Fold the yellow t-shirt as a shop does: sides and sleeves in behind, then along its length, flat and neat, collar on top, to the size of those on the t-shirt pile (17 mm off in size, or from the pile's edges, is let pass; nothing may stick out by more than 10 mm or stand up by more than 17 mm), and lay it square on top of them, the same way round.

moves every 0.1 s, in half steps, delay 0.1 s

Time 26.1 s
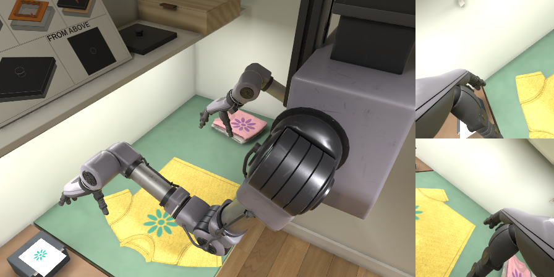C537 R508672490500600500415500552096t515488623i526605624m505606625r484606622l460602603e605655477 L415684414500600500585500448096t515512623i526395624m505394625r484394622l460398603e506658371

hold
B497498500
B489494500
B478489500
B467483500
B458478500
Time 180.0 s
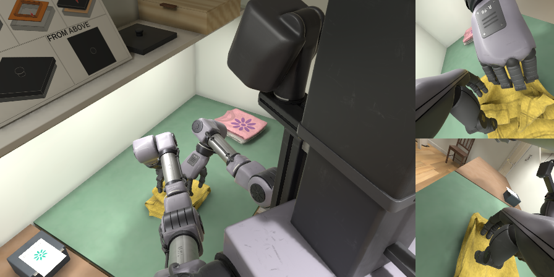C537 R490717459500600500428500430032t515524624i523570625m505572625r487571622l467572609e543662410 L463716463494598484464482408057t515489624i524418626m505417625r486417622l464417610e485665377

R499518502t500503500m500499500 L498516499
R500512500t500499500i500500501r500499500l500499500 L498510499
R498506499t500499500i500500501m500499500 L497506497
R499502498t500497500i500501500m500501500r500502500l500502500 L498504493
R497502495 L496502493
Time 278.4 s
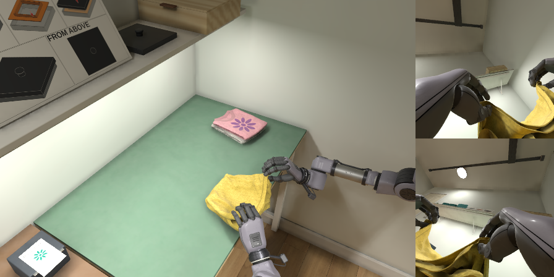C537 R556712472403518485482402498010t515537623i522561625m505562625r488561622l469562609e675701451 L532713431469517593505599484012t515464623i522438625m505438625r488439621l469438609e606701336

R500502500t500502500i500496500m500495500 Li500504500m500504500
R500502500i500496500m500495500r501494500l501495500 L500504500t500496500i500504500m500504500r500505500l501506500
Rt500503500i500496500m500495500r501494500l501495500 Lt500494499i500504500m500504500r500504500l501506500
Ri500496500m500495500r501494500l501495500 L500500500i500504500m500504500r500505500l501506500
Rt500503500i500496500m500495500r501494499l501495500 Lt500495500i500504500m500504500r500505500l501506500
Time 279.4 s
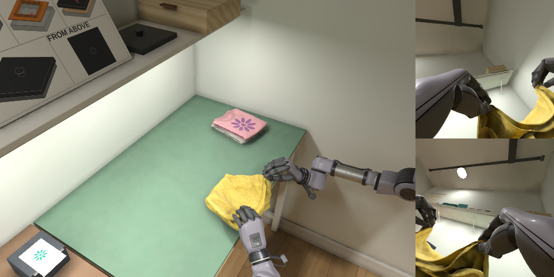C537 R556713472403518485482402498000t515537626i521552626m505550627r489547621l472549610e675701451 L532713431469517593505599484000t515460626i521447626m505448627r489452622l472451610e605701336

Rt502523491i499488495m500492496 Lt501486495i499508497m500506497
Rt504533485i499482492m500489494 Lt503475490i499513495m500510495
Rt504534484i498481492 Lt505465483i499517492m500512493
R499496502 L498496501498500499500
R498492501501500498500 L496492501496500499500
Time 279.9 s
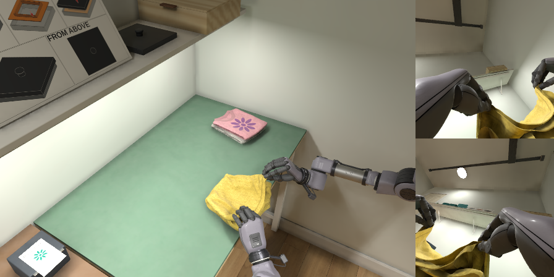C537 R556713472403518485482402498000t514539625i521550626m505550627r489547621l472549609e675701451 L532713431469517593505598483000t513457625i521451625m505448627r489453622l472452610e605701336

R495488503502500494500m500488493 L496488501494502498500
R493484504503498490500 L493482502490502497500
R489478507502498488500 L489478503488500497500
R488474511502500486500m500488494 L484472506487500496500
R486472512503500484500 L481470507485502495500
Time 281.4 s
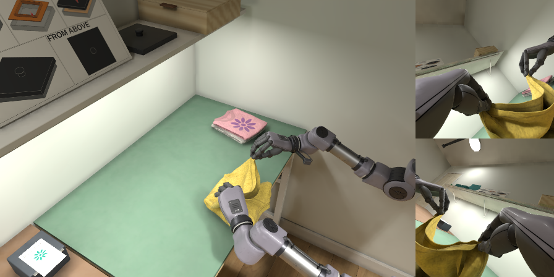C537 R544696481418556485445417490000t514539625i521550625m505550627r489547621l472549609e664699449 L517696436476556579516583446000t513456625i521451625m505448627r489453622l472452610e601699345

R488490507501500490500 L486490506490500497500
R490494505502500494500 L492494506494500498500
R495496503501500496500 L497498503496500499500
hold
hold
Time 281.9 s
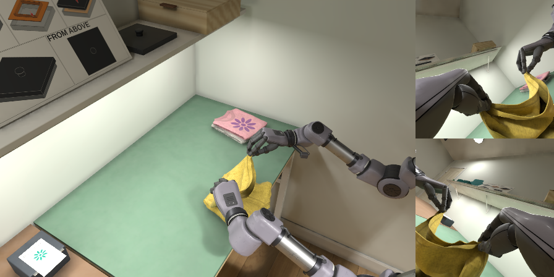C537 R541694483423562485439421489000t514539625i521550625m505550627r489547621l472549609e658697450 L514694438478562575518579441000t513456625i521451625m505448627r489453622l472452610e598697349

hold
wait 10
R499500504501500498500 L495498503498500499500
R495498509501500496500 L492498506496500499500
R493496517502500492500 L489496509492500498500
R492496521503500490500 L486496512490500497500
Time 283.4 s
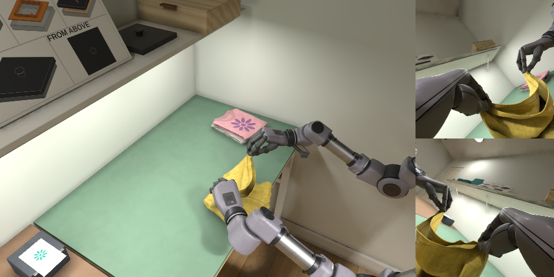C537 R541694484423563486438422489000t514539625i521550625m505550627r489547621l472549609e658697450 L513694438478563575518578440000t513456625i521451625m505448627r489453622l472452610e597696350

R491496522502500488500 L485496516488500497500
R492496521502500488500 L485496514488500497500
R493496517503500490500 L488496511492500498500
R495498509502500494500 L492498506494500498500
R499500504 L497500503
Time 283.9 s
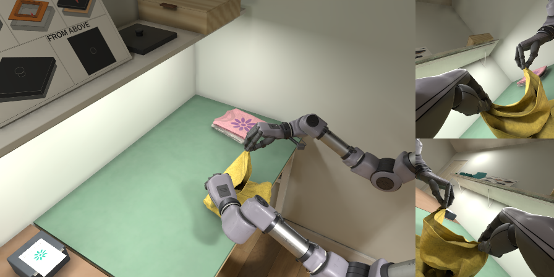C537 R539693489430570487431429487000t514540625i521550625m505550627r489547621l472549609e653693455 L510693441480570569520572433000t513456625i521451625m505448627r489453622l472452610e593693356

hold
hold
hold
hold
B506500500
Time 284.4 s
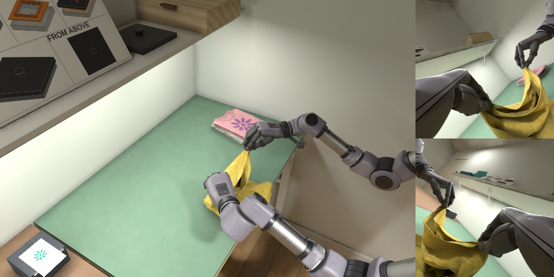C537 R539693490431571487430429487000t514540625i521550625m505550627r489547621l472549609e653693455 L509693442480571568520571432000t513456625i521451625m505448627r489453622l472452610e592692357

B517500500
B532500500
B545500500
B555499501
B560499501
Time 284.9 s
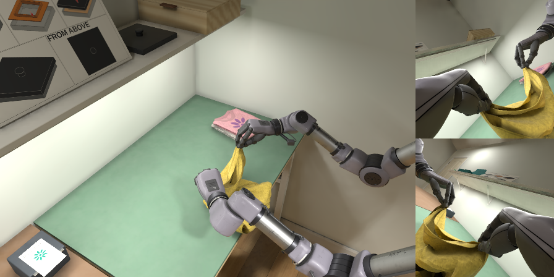C537 R526693497431571487430429487000t514540625i521550625m505550627r489547621l472549609e637693465 L497693449480571568520571432000t513456625i521451625m505448627r489453622l472452610e577692366

B560499500
B557500500
B550500500
B540500500
B528500500
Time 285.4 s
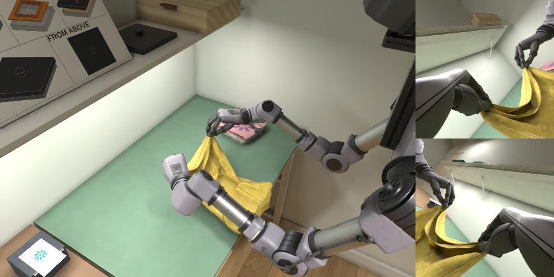C537 R502693512430571487431429487000t514540625i521550625m505550627r489547621l472549609e616693477 L472693464480571568520571432000t513456625i521451625m505448627r489453622l472452610e556692379

B513500500
hold
hold
hold
hold
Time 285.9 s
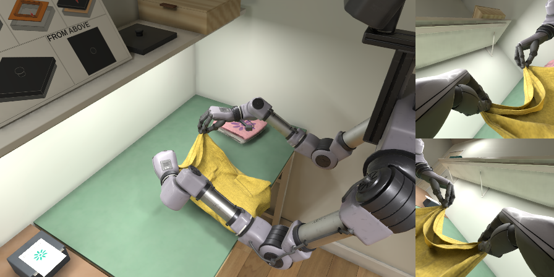C537 R496693515431571487430429487000t514540625i521550625m505550627r489547621l472549609e609693481 L466693467480571568520570432000t513456625i521451625m505448627r489453622l472452610e549692383

hold
R500500500
hold
hold
hold
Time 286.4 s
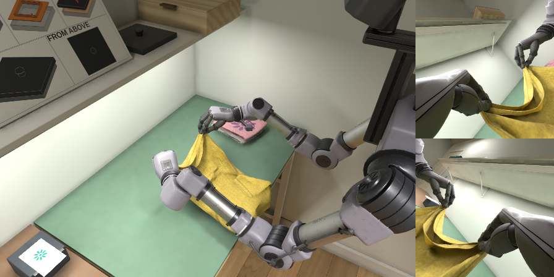C537 R496693516431571487430429487000t514540625i521550625m505550627r489547621l472549609e609693481 L466693467480571568520571432000t513456625i521451625m505448627r489453622l472452610e550692383

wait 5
R500502500 L499502498
R501506502501500498500 L497506497498500499500
R503512505501502496500 L495512494496498499500
R502516507502502494500 L494516492494498498500
R504522507500502492500 L493522488494498498500
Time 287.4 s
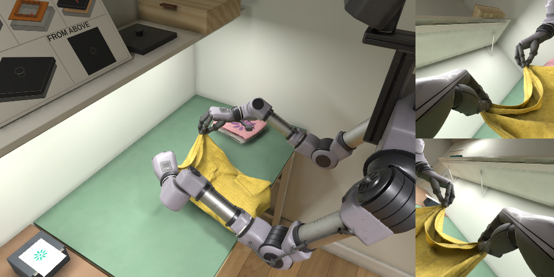C537 R496694516431572487430430487000t514540625i521550625m505550627r489547621l472549609e610693481 L466694467480572567521570431000t513456625i521451625m505448627r489453622l472452610e549692383

R505526510500504492500 L489526486492496498500
R505528510502504492500 L489530486490496497500
R505530510503504490500 L490530485490496497500
R505530510503504490500 L490528485492498498500
R505530512501504490500 L488530484490498497500
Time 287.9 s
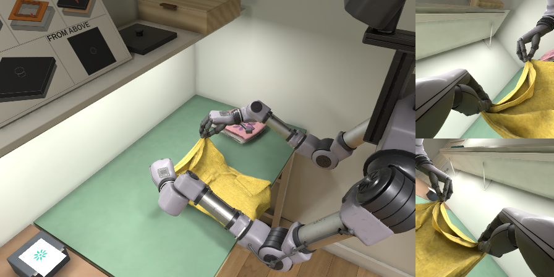C537 R497702519437577490424436488000t514540625i521550625m505550627r489547621l472549609e610693481 L463702463480577561525564427000t513456625i521451625m505448627r489453622l472452610e549692381

R505528512500502492500 L489528486490496497500
R505526512502502492500 L489526488492496498500
R505524510502504492500 L493524489492498498500
R503520505500504492500 L493518488494498500500
R501514504 L495514490496498499500
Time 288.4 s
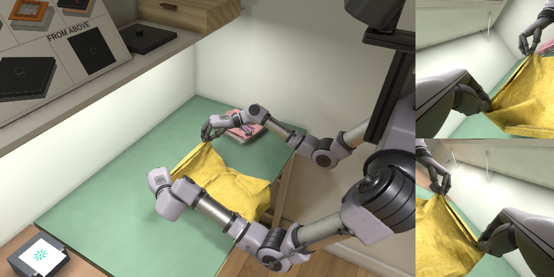C537 R499709522442581493419442490000t514540625i521550625m505550627r489547621l472549609e610693481 L461709459481582554528558423000t513455624i521451625m505447627r489453622l472452610e548692380

R501506504 L497510495498498499500
hold
hold
R502500501
L498500499498500499500
hold
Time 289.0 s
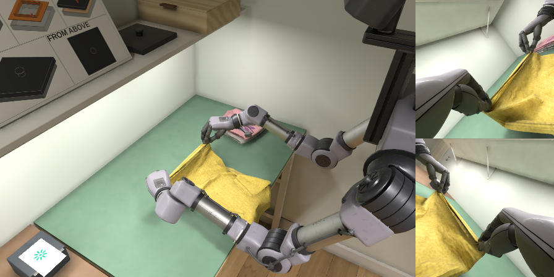C537 R499711522444583493418444491000t514540625i521550625m505550627r489547621l472549609e609693481 L460711458480583553529556423000t513455624i521450625m505447627r489453622l472452610e547692380

hold
hold
B503500500
B513500500
B529501499
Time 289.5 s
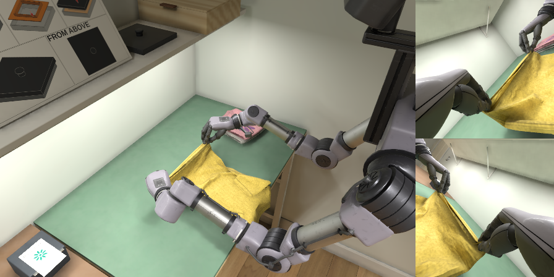C537 R499711522444583493418444491000t514540625i521550625m505550627r489547621l472549609e609693481 L460712458480583552529556422000t513455624i521450625m505447627r489453622l472452610e547692380

L493494502 B543501498
B548501498
B543501499
R502502501501500498500 B530501500
B513500500
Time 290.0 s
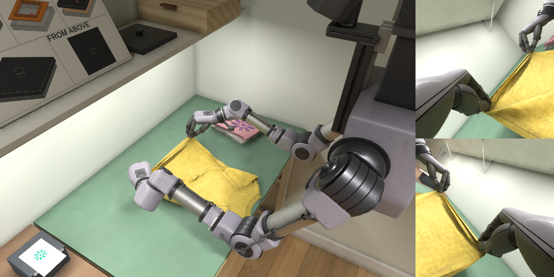C537 R481711534444582494418443491000t514540625i521550625m505550627r489547621l472549609e592693492 L441711470480583552529556422000t513455624i521450625m505447627r489453622l472452610e529692391

R507504496
hold
hold
hold
hold
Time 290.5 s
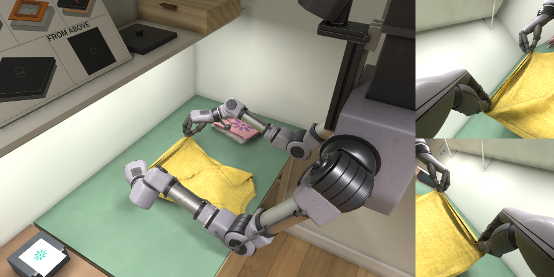C537 R479711535445583494417444491000t514540625i521550625m505550627r489547621l472549609e589693493 L440711471481583552529556422000t513455624i521450625m505447627r489453622l472452610e526692392

hold
L500500500
hold
R500500500 L500500500
R500504500501500498500 L500502500498500499500
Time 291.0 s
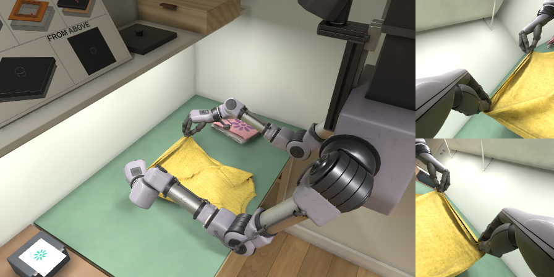C537 R479711535444583494418444491000t514540625i521550625m505550627r489547621l472549609e589693493 L439711471481583552529556422000t513455624i521450625m505447627r489453622l472452610e526692393

R499508502502502494500 L498508499494498498500
R497510503500502492500 L496510501492498498500
R494514505501502490500 L496516501490498497500
R494520505502502486500 L493520502487498494500
R496524505503504484500 L491522502485496494500
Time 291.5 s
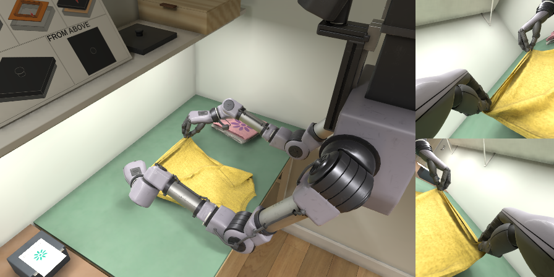C537 R478714535449586495415449492000t514540625i521550625m505551627r489547621l472549609e587692493 L439714471482586548531551420000t513455624i521450625m505447627r489453622l472452610e526691394

R496524507501504482500 L491522502483496495500
R496524505501504482500 L494524500483496495500
R494524505503504482500 L493524502485496494500m500514493
R494524507503504484500 L494526500485496494500
R496524507501502484500 L492524500485496495500
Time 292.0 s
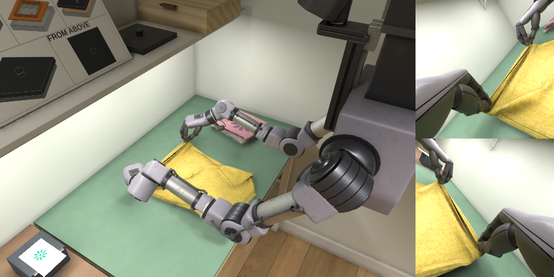C537 R477721537463593497407463494000t514540625i521550625m505551627r489547621l472549609e581689492 L437721471486593535536537415000t513455624i521450625m505447627r489453622l472452610e524688400

R498520508501502484500 L494522500485496495500
R496518505502502486500 L494518500487498494500
R497514503503502490500 L494512498490498497500
R499508504502502494500 L494508498494498498500
R503504505 L498504499496498499500
